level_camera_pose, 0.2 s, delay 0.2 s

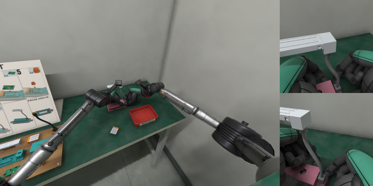R -61 429 470, -53 81 -25, -45 -2 89, 7, tips 16 32 123, 16 64 125, 6 45 62, -10 43 56, -22 41 51. L -86 413 459, 53 81 25, 42 1 -91, 19, tips 15 -23 124, 14 -69 125, 6 -46 62, -10 -42 56, -22 -42 50. Base. Camera 446, 3 60 80, 100 -5 0
R485607368447581475455498589007t500500500i500500500m500500500r500500500l500500500 L479603365553581525542501409019t500500500i500500500m500500500r500500500l500500500 B500500500

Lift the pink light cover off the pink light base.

R485611367448581474455500589000t505543476i510453472l501499501 L478603365553581525542501409006t501479495i504525493m500501500r500498499
